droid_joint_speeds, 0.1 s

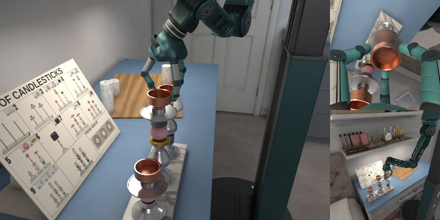R joints -70 13 101 -36 -94 -124, 274 351 990, 0 0 -100, -100 -8 0, 61, tips 0 -39 152, 34 20 152, -34 19 152. Torso joints 835. Base. Camera 112 1040 1285, 21 -87 -45, -97 -24 1

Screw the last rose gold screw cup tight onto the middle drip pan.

[0.26, -0.23, 0.31, 1.17, 0.78, -2.00, 0.65, 0.000, 0.036, -0.012, -0.046, -0.027, -0.012, 0.048, -0.023, -0.012, 0.000, 0.000, 0.000, 0.00]
